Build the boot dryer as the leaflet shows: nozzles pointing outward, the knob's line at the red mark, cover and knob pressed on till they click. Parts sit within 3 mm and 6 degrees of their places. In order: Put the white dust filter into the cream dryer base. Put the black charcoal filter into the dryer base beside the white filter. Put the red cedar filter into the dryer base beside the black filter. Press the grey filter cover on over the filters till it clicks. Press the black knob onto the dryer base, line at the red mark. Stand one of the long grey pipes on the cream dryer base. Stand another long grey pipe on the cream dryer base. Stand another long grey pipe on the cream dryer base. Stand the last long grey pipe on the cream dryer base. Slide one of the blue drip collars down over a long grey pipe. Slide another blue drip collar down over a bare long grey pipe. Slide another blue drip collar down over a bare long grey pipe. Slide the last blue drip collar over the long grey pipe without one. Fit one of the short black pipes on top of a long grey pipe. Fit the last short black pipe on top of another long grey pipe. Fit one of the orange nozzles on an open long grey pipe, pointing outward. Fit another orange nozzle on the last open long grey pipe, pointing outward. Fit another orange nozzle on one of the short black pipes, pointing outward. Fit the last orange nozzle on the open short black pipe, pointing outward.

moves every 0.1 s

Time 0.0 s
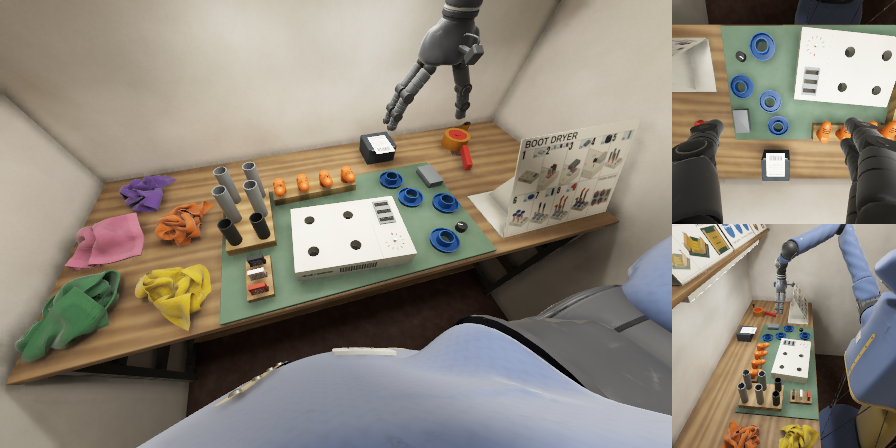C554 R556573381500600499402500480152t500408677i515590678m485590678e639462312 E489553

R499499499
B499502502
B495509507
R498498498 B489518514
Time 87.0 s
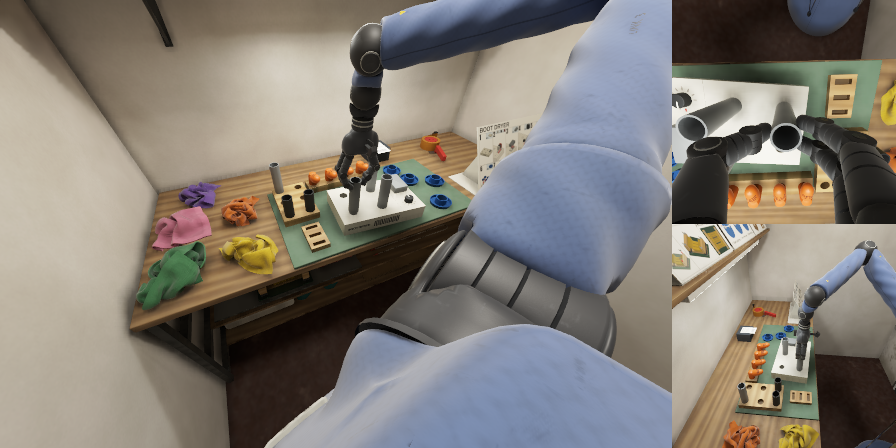C545 R518609407498600501405498468028t500474676i515524678m485525678e616491367 E454544

R500508498
R501503499
R501500499
hold
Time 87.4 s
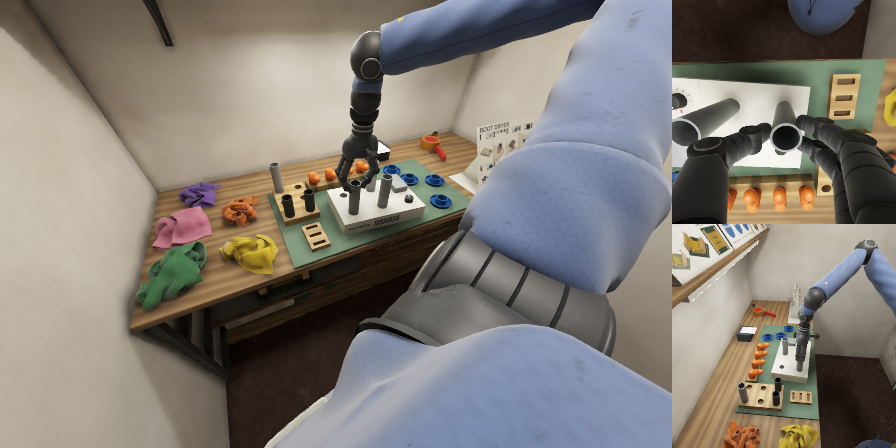C545 R518612407497600501405498468028t500474676i515524678m485525678e616490367 E454544

hold
R500499498t500509497i500492498m500492498
R500498498t500500501i500499500m500499500
R500497498t500499500i500502500m500501500
R500497498t500498500i500503500m500503500
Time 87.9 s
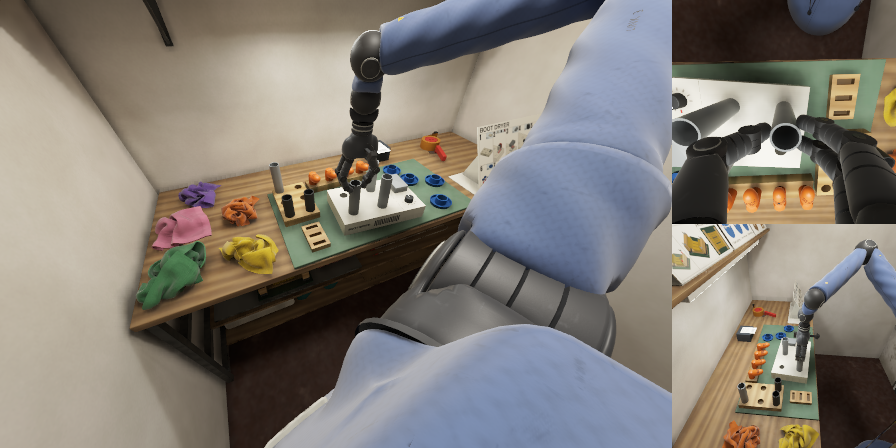C545 R518612407497600501405498468031t500472676i515525678m485526678e616490367 E454544

R500497498t500497499i500504500m500504500
Rt500492500i500509500m500508500
R500498499t500491500i500509500m500509500
Rm500506500
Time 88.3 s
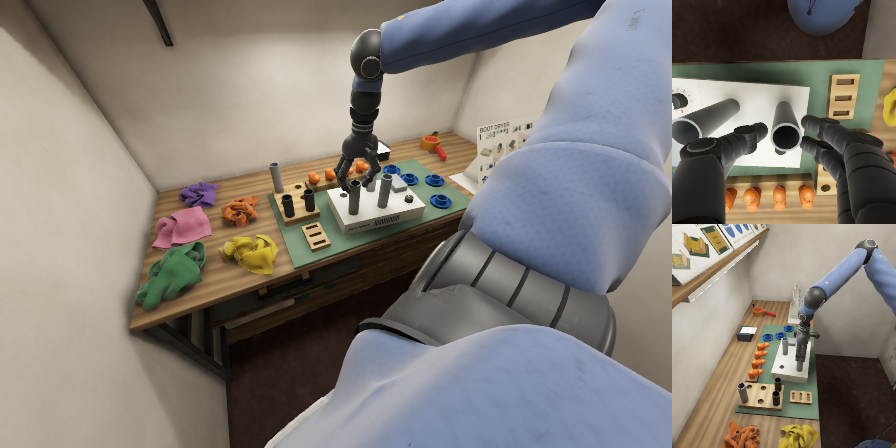C545 R518611407497600501405498468045t500466676i515533678m485533678e616490367 E454544

Rm500503500
R500496498m500501500
R500485498i500501500m500501500
R497473500
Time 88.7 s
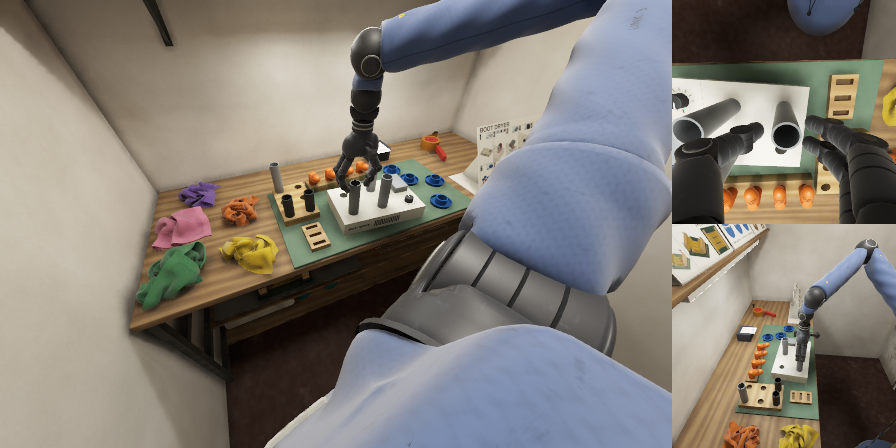C545 R518610407497600501405498468052t500462676i515536678m485536678e616489366 E454544

R485467507
R471469514
R462480520499499499500
R459490522
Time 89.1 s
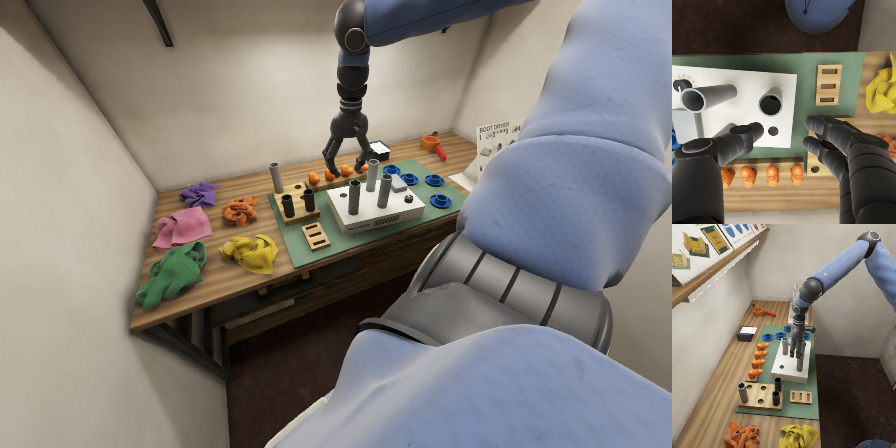C545 R508598413498600500405498468052t500462676i515537678m485537678e604479368 E454544

R457496523500498500500
R456498523
R454499524501498501500
R453500525
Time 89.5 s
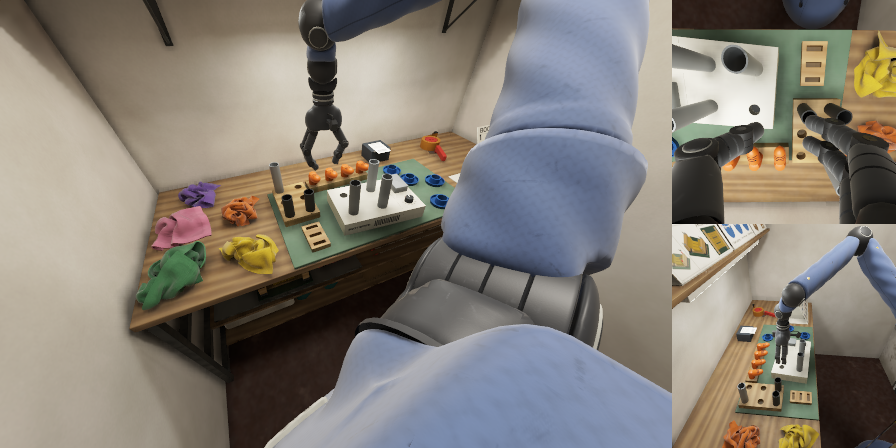C545 R489597423499600500406499465052t500462676i515537678m485537678e583473375 E454544

R453501525501498501500
R453501525
R453500525501498500500e449504516
R454501525e453515520
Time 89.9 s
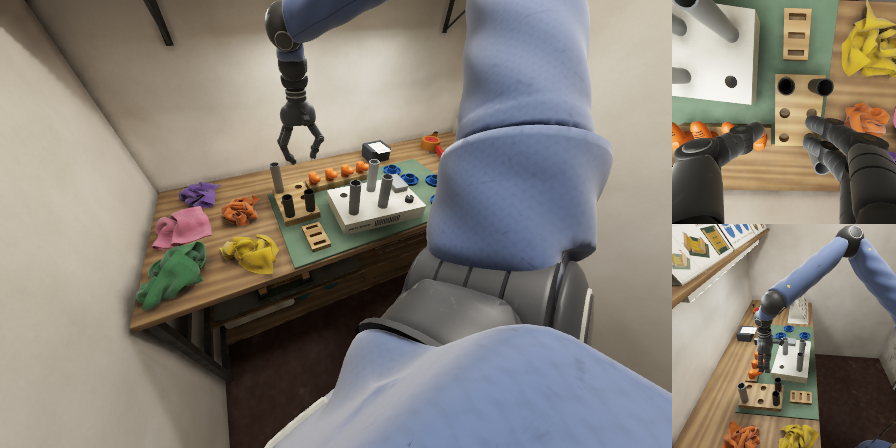C545 R469598434500600500407500463052t500462676i515537678m485537678e560471381 E454544

R454502525501499501500e456521522
R455505526501499501500e457525522
R455509525501498501500e453523518
R457515523e452524516
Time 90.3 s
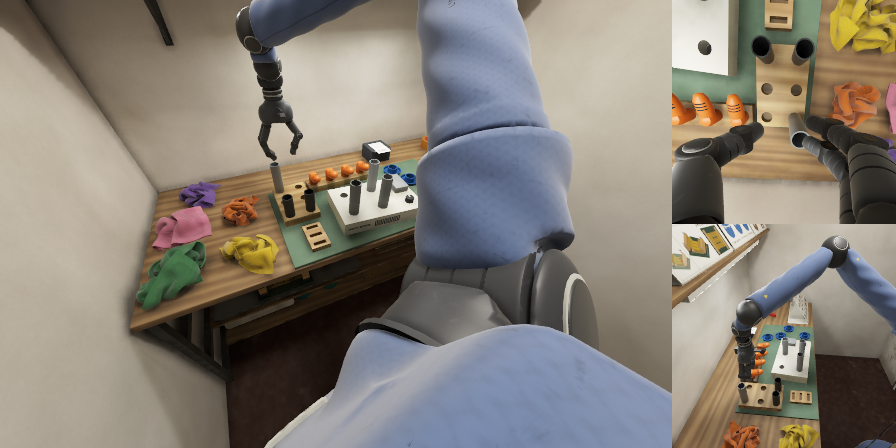C545 R450601445500600499408500461052t500462676i515537678m485537678e540479388 E454544

R467519517501499500500e466530518
R482523509e482529517
R495518504
R500506500
